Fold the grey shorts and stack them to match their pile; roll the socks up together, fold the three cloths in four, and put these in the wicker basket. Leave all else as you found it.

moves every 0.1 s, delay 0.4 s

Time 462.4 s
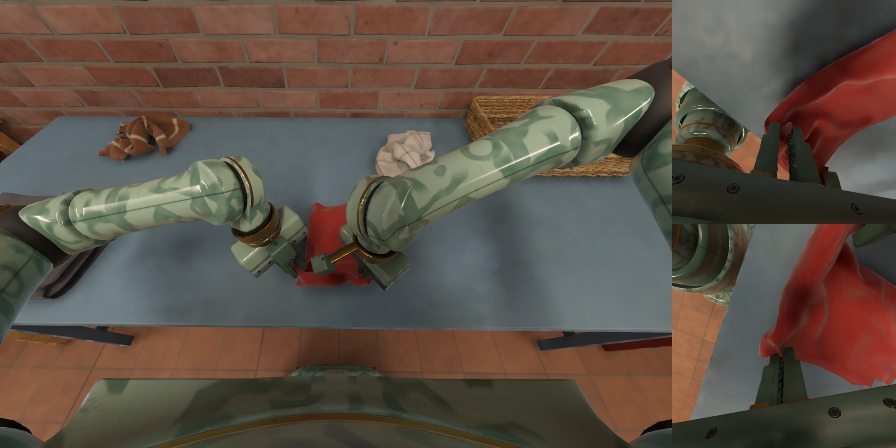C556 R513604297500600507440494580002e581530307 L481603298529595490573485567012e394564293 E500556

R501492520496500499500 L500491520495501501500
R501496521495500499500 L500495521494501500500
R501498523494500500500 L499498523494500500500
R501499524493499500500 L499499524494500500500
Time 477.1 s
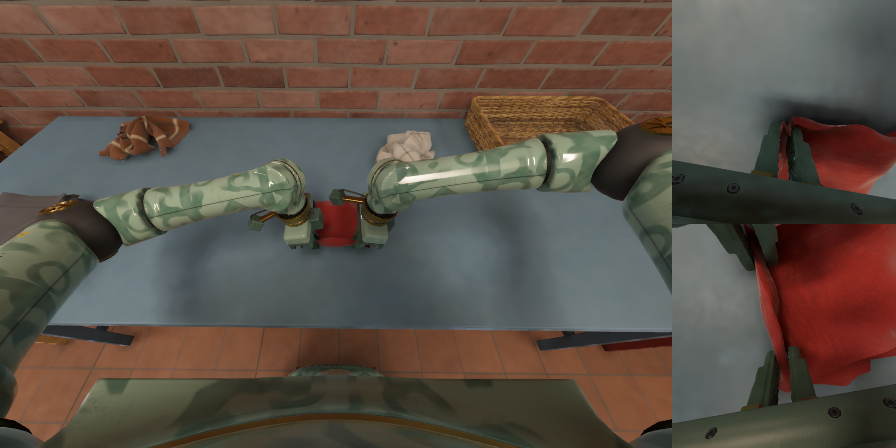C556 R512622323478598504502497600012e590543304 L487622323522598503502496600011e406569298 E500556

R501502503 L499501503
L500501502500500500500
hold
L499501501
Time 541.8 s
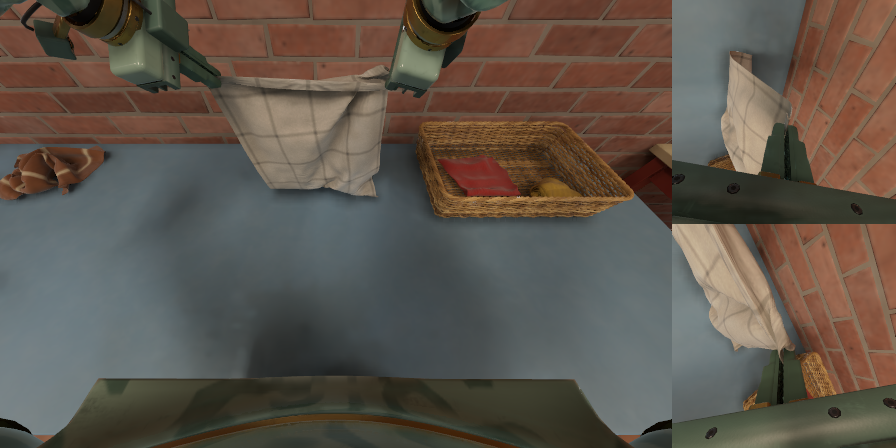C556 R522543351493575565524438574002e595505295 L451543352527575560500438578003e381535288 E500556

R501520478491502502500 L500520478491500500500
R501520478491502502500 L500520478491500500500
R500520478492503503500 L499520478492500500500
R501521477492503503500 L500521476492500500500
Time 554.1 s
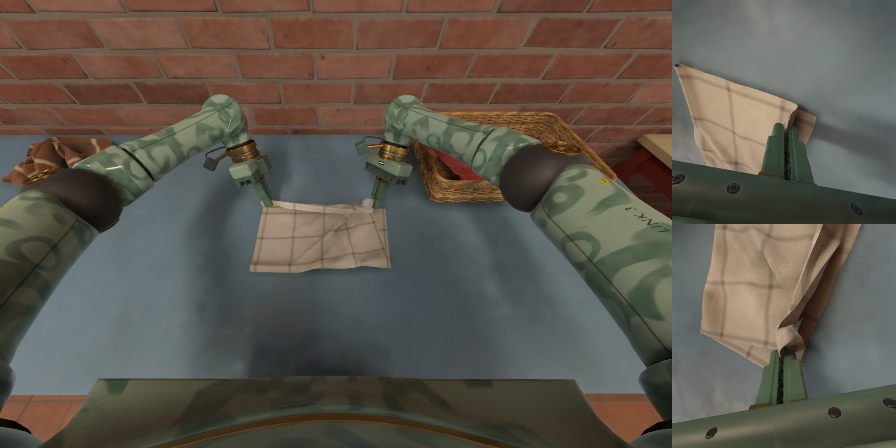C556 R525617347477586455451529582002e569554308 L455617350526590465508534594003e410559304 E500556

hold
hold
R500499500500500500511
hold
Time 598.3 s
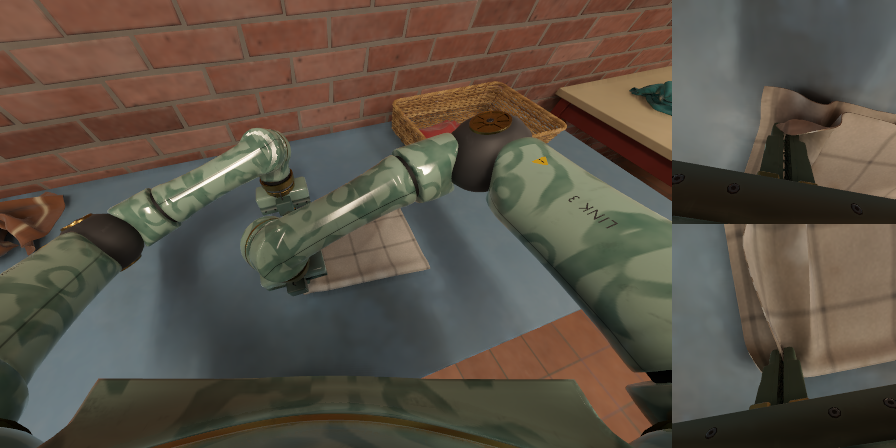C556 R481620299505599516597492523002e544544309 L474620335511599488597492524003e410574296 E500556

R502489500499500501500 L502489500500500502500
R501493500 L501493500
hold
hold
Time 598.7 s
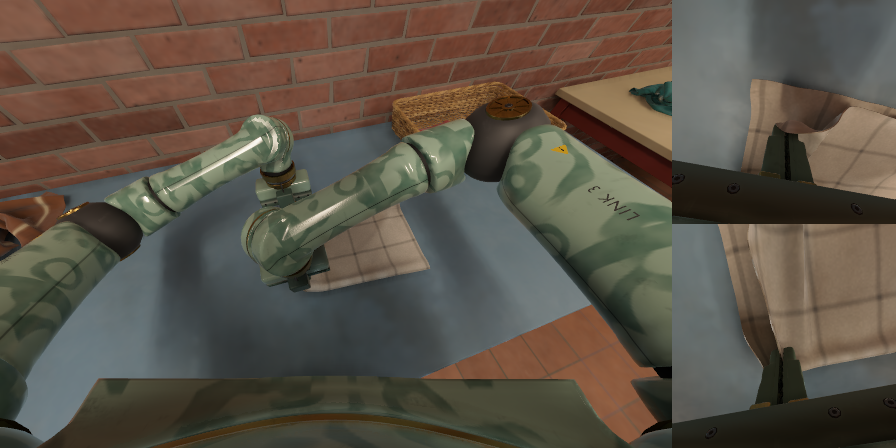C556 R482614299502599516597494523002e547540310 L474614335509599488597494523002e411570299 E500556

hold
R499508499499500504500 L499507499499500503500
R498516498498500507500 L498516499498500506500
R498519499498500508500 L498520499498500508500
R497517499498500508500 L498517499499500508500
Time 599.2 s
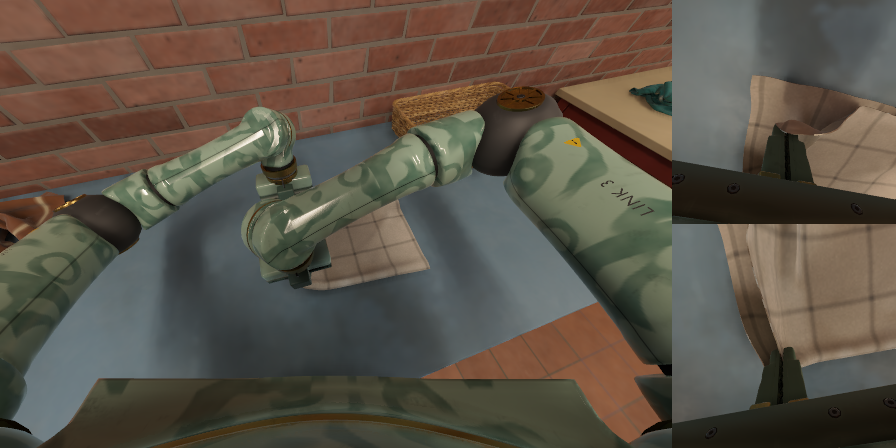C556 R482612299502599515597495523002e548538310 L475613335508599487597495523002e412568300 E500556

R498511499 L498510499
R500504499500501502500 L499503499500500502500
L500500499
hold
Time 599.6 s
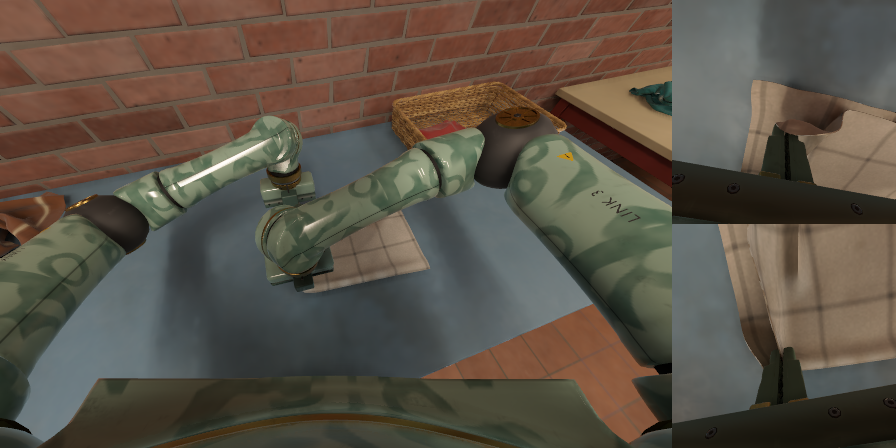C556 R482618299494599513597503523002e552545310 L474618335500599485597503523002e415569301 E500556

hold
hold
L500500500500500500511
L500499500
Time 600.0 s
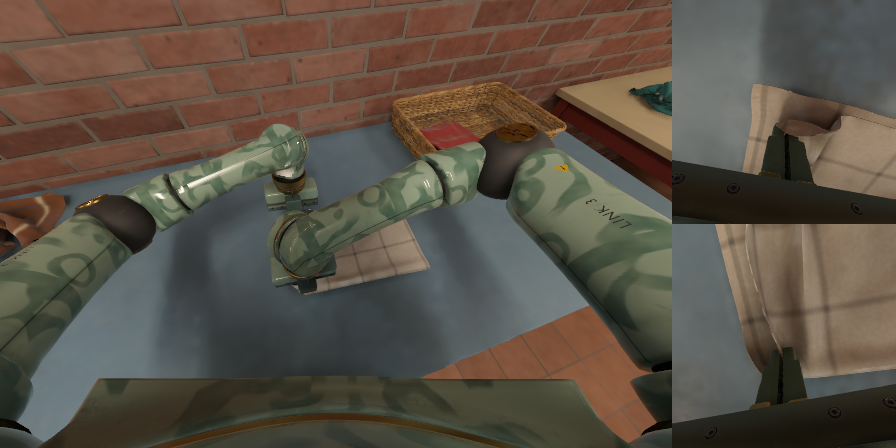C556 R481621299490599512597507523002e555549310 L474621335496599485597508523002e416570301 E500556

hold
hold
L500499500500500500514
hold
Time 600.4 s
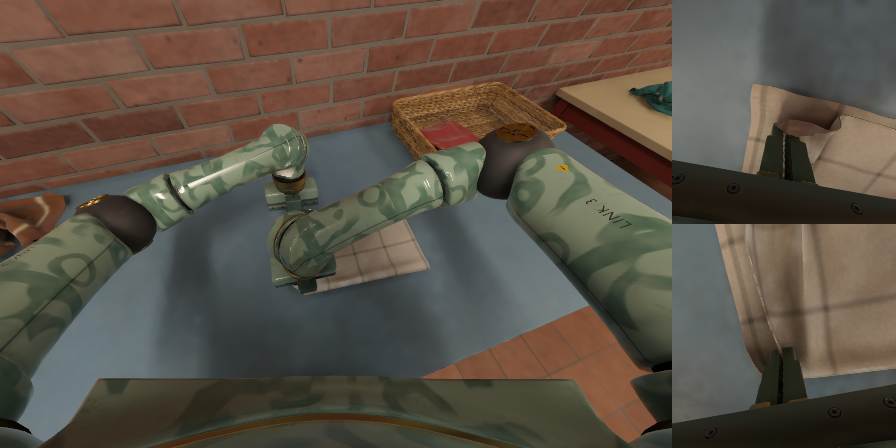C556 R481621299490599512597507523002e555549310 L474621335496599485597508523013e416570301 E500556

hold
hold
hold
hold
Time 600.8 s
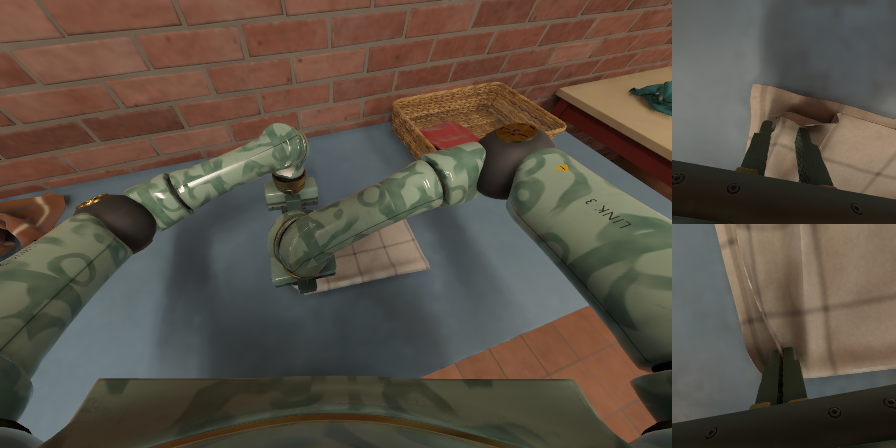C556 R481621299490599512597507523002e555549310 L474621335496599485597508523027e416570301 E500556

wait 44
L500499499500500500513
hold
hold
hold
hold
hold
hold
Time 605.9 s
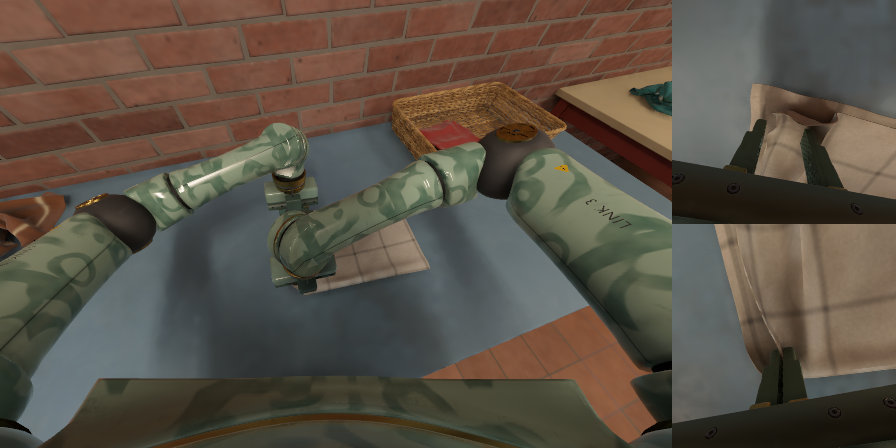C556 R481621299490599512597507523002e555549310 L474621335496599485597508523040e416570301 E500556

hold
L500491500500498498503
L499484501501496496506
L498483502502496495500
L497486501501495496505
L497488502501490498500
L497490503501486500505
L497491503501485501500
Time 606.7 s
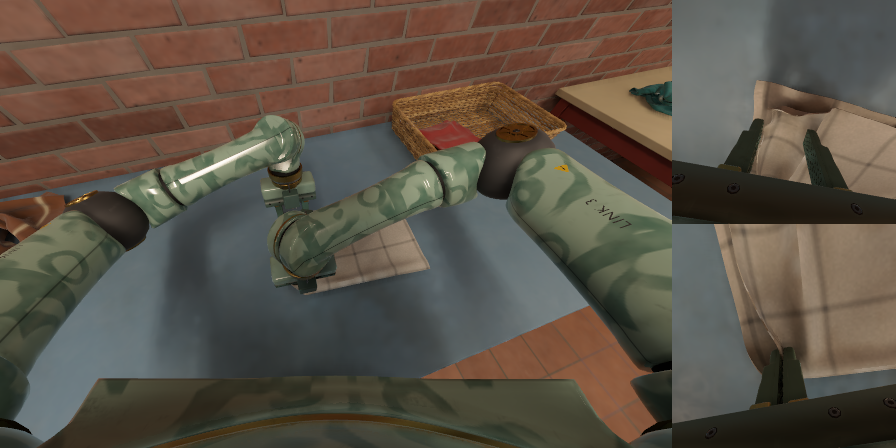C556 R481621299490599512597507523002e555549310 L473616335500599486596504527046e415568302 E500556

L496492503501484501505
L495493503501484501500
L495493503502484501505e495496500
L494493504502485502500e495497499
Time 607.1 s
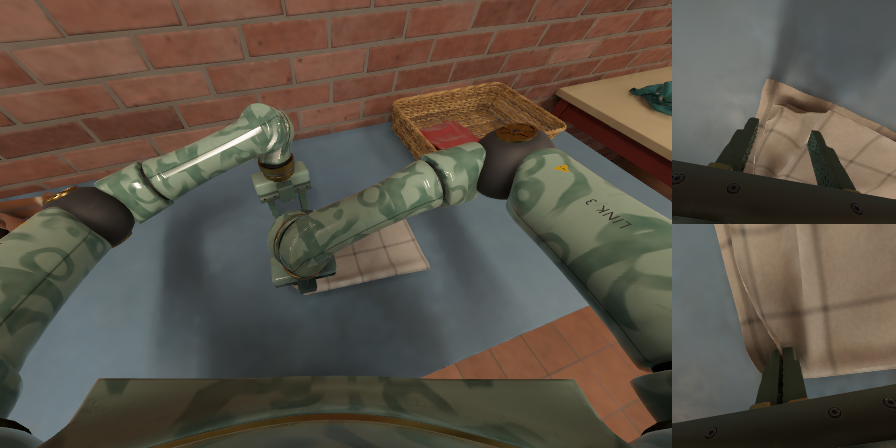C556 R481621299490599512597507523002e555549310 L472611336505599488591501542056e411565301 E500556

L494494504501485502505
L494495504501484501500
L494496504501484501505
L493497505501485501500
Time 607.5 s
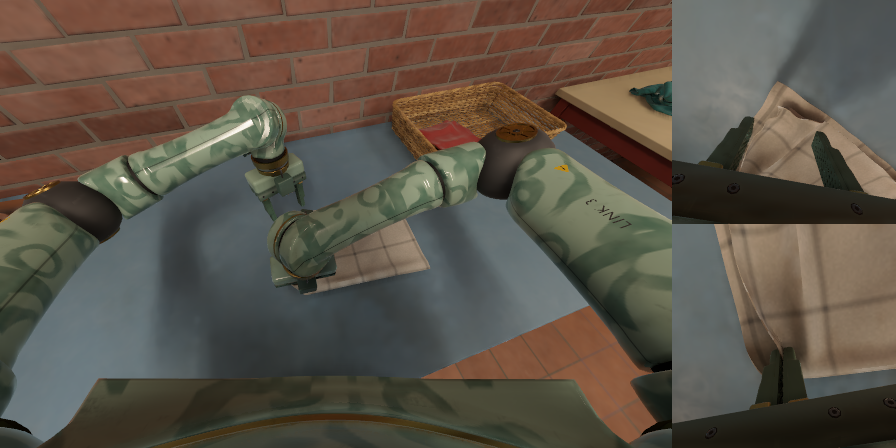C556 R481621299490599512597507523002e555548310 L470608338506599492578501562066e408563301 E500556

L494498505501486501500
L496499503501491501500
hold
hold
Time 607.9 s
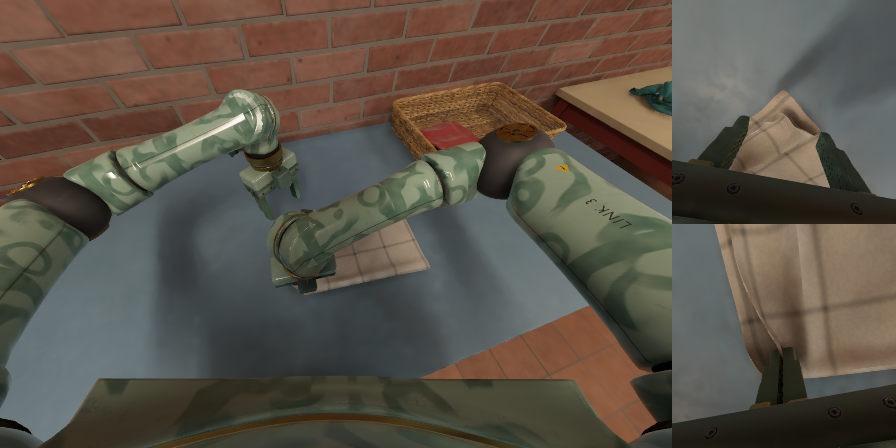C556 R481621299490599512597507523002e555549310 L467606341506600495559501581076e405560301 E500556

L506505494501499501494
L511512489501499502488
L511514487501499503500
L509514489502498503494
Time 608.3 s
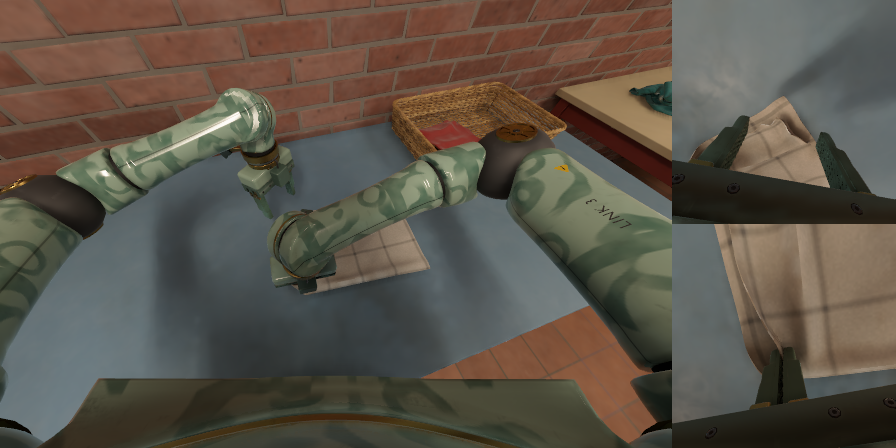C556 R481621299490599512597507523002e555549310 L466606341505600496552501585076e404559301 E500556

L506514492502498502500
L504515495501498502500
L502515497
L501515499
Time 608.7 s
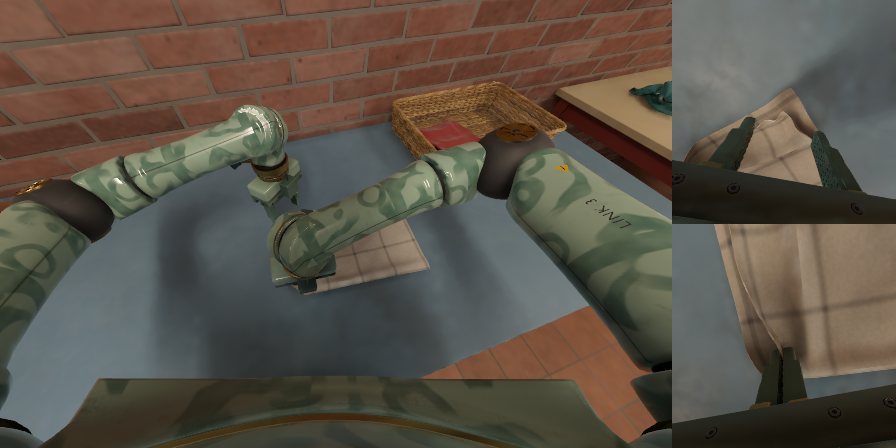C556 R481621299490599512597507523002e555549310 L470612337502600499550500587058e407562301 E500556

L500514499
L500514499
L500508500
hold
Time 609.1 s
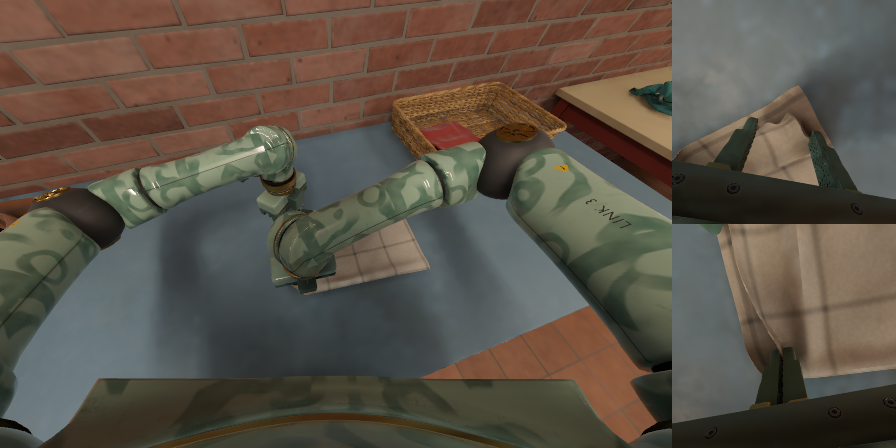C556 R481621299490599512597507523002e555549310 L471618336500600499548501587058e408565300 E500556

hold
hold
L499502499
L499503499
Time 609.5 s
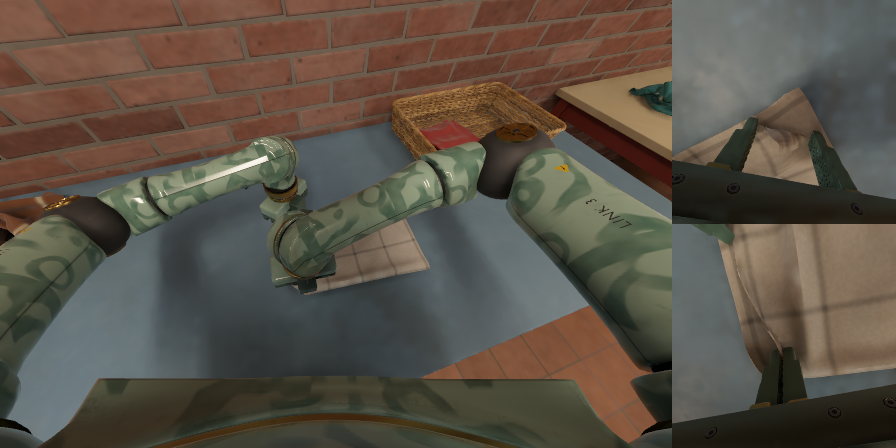C556 R481621299490599512597507523002e555549310 L471622336500600500549500587058e408568299 E500556

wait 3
L500502500500500501490
L500502500500500501490
hold
L499503499
L499503499499500500493
hold
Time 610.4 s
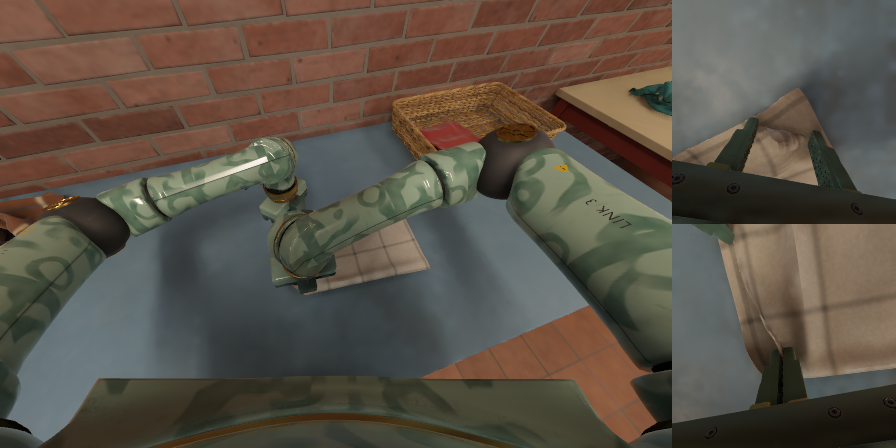C556 R481621299490599512597507523002e555549310 L471622336500600500549500587049e408568299 E500556

hold
hold
L499502499500500501492
hold
hold
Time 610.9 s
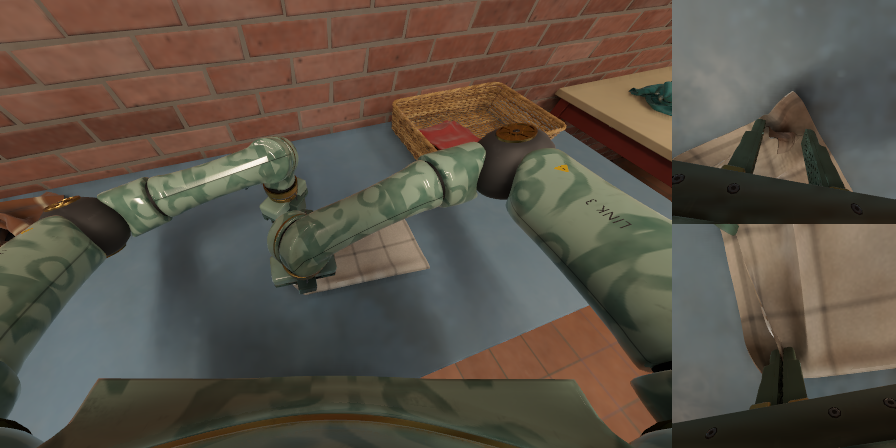C556 R481621299490599512597507523002e555549310 L471622336500600500549500587042e408568299 E500556

hold
L499503499499500500492
hold
hold
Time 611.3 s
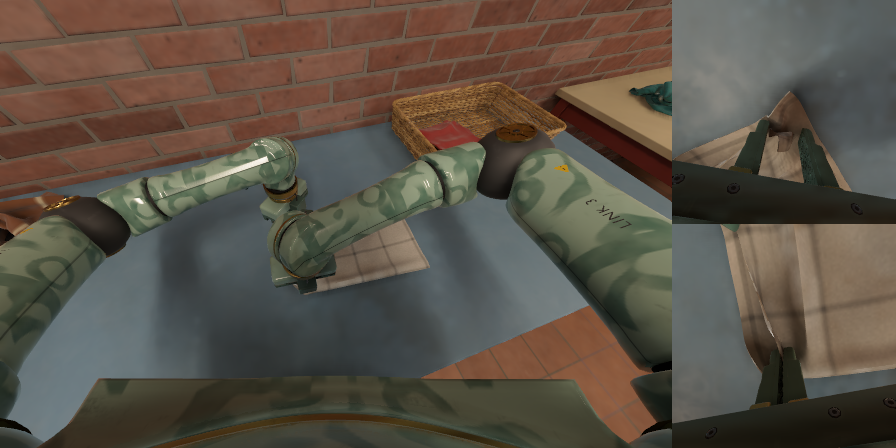C556 R481621299490599512597507523002e555549310 L471622336500600500549500587035e408568299 E500556

hold
L499502499500500501492
hold
hold
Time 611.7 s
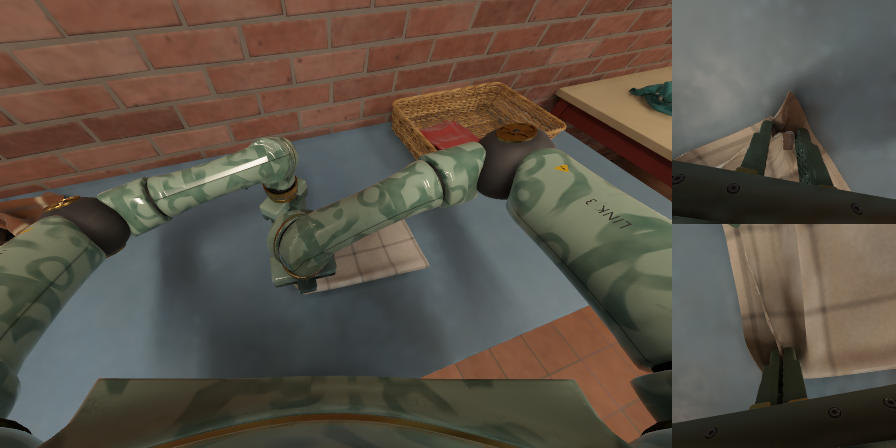C556 R481621299490599512597507523002e555549310 L471622336500600500549500587027e408568299 E500556

hold
L499503500500500500492
hold
hold
hold
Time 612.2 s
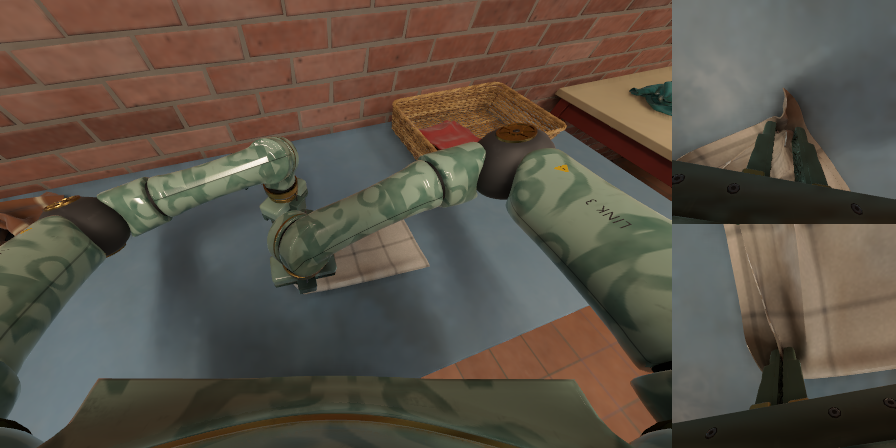C556 R481621299490599512597507523002e555549310 L471622336500600500549500587020e408568299 E500556

L499502500500500501493
L499502500500500501493
L499503501500500501504
hold
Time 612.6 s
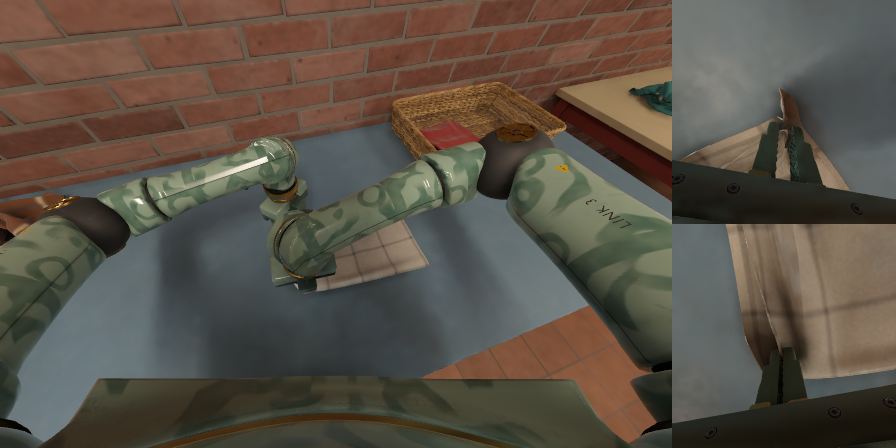C556 R481621299490599512597507523002e555549310 L471622336500600500549500587013e408568299 E500556

L499502501500500500495
hold
hold
R500499498
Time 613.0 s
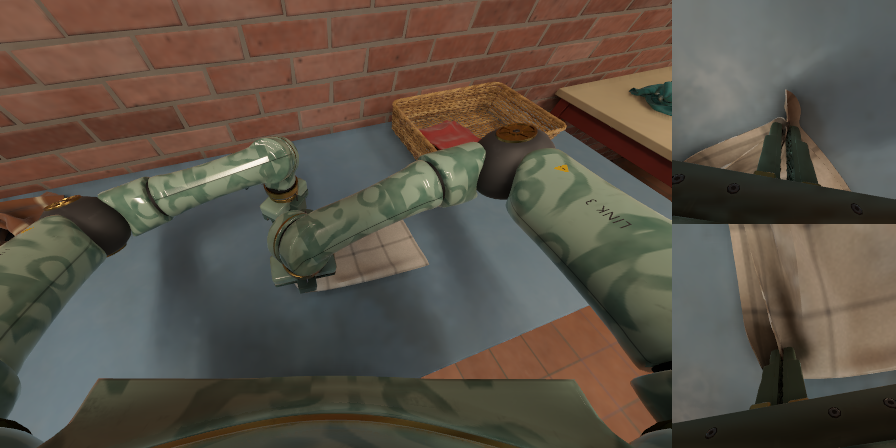C556 R481621299490599513597507523002e555549310 L471622335500600499549501587008e409568300 E500556

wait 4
R501497498 L499498500500501501500
R501494499500499499500 L500493500500503501500
R502491499500500498500 L501489501500504501500
R503490499500500498500 L502487501499505500500
R503490499 L502486501499505500500
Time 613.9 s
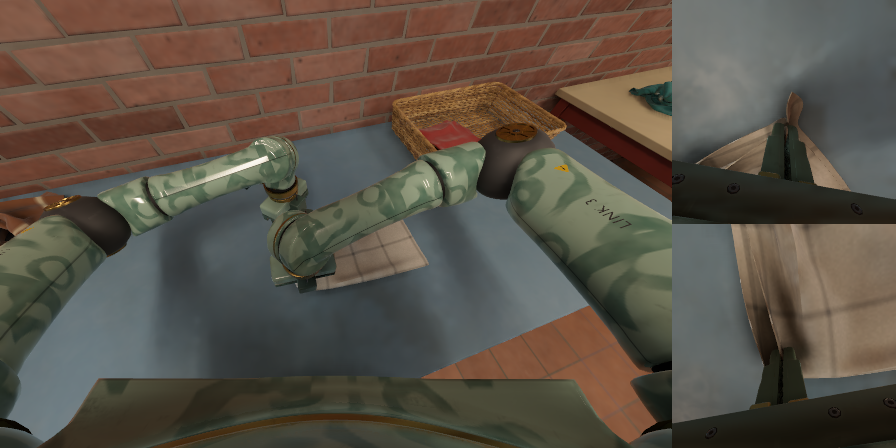C556 R481621299490599513597507523002e555549310 L472622335500600499549501587003e409568299 E500556

R504490500500500499500 L502486501500504501500
R504488500 L503486501499506501500
R504487500500500500500 L505485502498508500500
R505486500500500501500 L505484502499509500500
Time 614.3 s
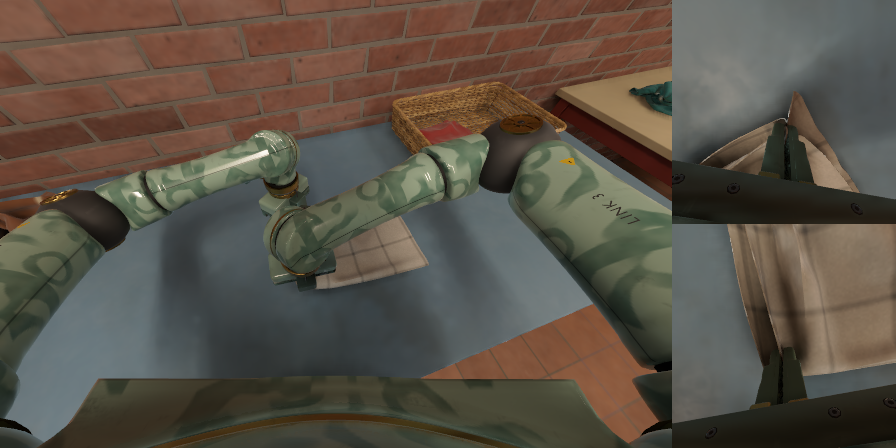C556 R482617299492599513597505523002e554545310 L472618335500600497554503584003e409565301 E500556

R507484501499500502500 L505483502499510500500
R508483501499500502500 L506483502499510500500
R507483501 L507483503499509500500
R504490500 L504489502499505501500
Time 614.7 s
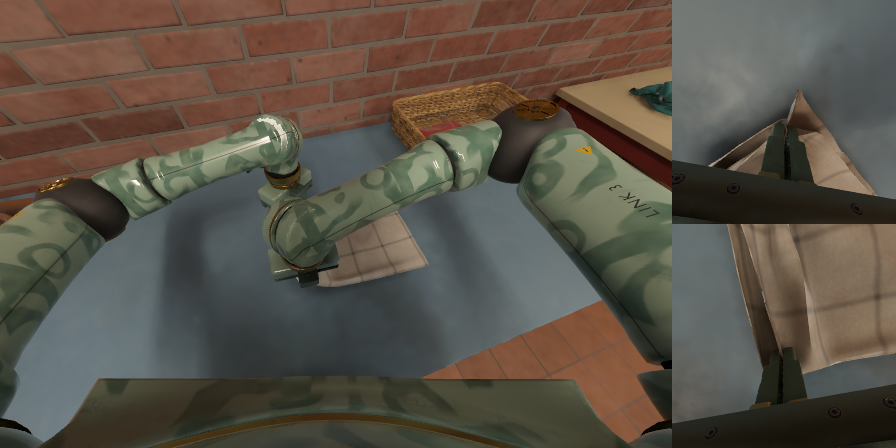C556 R483613300492599513597505523002e556541311 L474613335499600495561505579003e411562303 E500556

R502496499500500500500
hold
R500500499
hold
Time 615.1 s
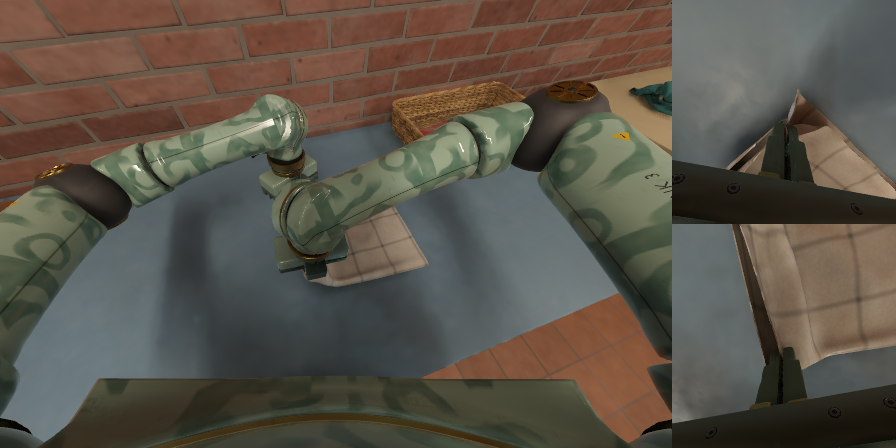C556 R486605300490599512597507523002e561536311 L477606336498600493572506569003e414557306 E500556

hold
B500499500
B502492500
B505480500
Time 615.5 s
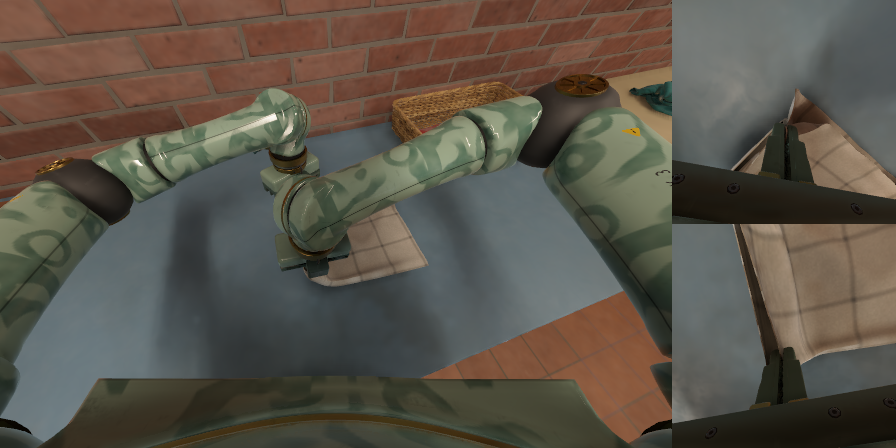C556 R487605300490599512597507523002e561536311 L477605336497600492572507569003e414557306 E500556

B509465500
B512453500
B514446500
B514444500
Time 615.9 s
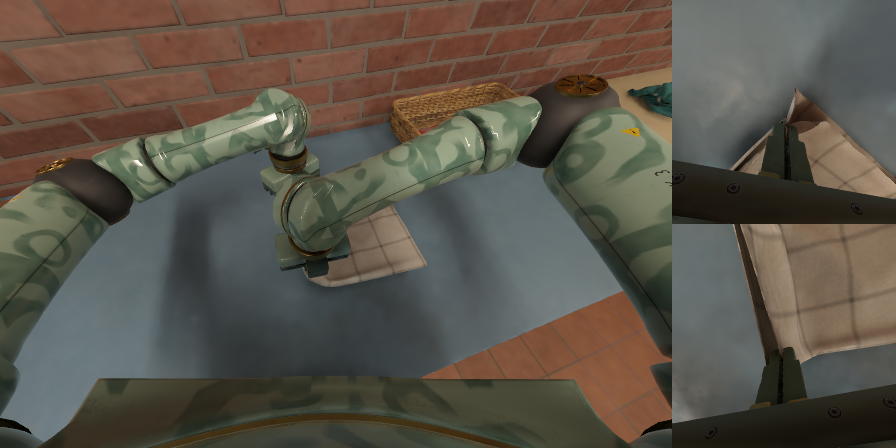C556 R487605301490599512597507523002e561536311 L477605336498600493572507569003e414557306 E500556

B514446500
B513452500
B510461500
B507474500
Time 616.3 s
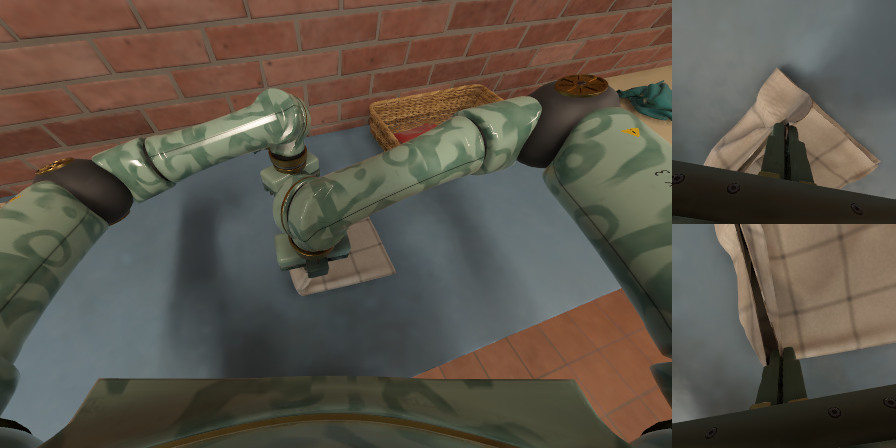C556 R487605300490599512597507523002e558536310 L477605336497600492572507569003e411557305 E500556

B503488500
hold
hold
hold
